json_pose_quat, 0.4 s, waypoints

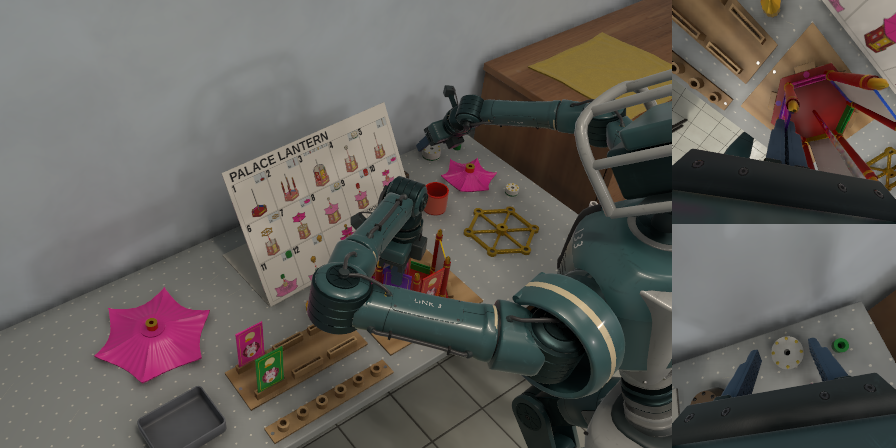R 715 -338 41, 56 -15 -81, -26 -97 -1, 66. L 413 134 118, 0 0 -100, 37 -93 0, 2. Base. Camera -202 918 1175, 52 -52 -68, -69 -72 2
{"right": {"position": [0.715, -0.338, 0.041], "rotation": [0.037, 0.943, -0.126, 0.304], "gripper": 0.066}, "left": {"position": [0.413, 0.134, 0.118], "rotation": [0.001, 0.982, 0.190, 0.000], "gripper": 0.002}, "base": [0.000, 0.000, 0.000]}

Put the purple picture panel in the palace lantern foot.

{"left": {"position": [0.413, 0.134, 0.112], "gripper": 0.000}}
